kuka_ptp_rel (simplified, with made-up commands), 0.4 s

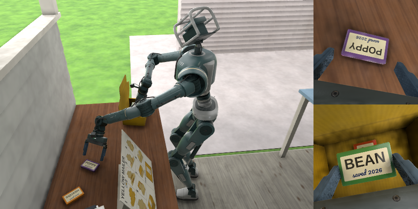R joints 77 10 -100 101 50 -82 93, 441 36 873, 42 2 -91, 6 -100 0, 93. L joints 77 40 -108 49 58 -66 102, 590 526 827, 14 60 -79, 97 -25 -2, 110. Torso joints 411. Base. Camera 80 1438 1839, 12 -82 -56, -99 -14 0

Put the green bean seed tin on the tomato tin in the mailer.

R: PTP_REL {A1 -4.03, A2 -1.28, A3 -3.36, A4 -6.17, A5 -3.95, A6 5.65, A7 -0.49}
R: GRIP(83.5)
L: PTP_REL {A1 -5.04, A2 -6.50, A3 1.94, A4 -17.75, A5 4.03, A6 6.88, A7 -8.98}
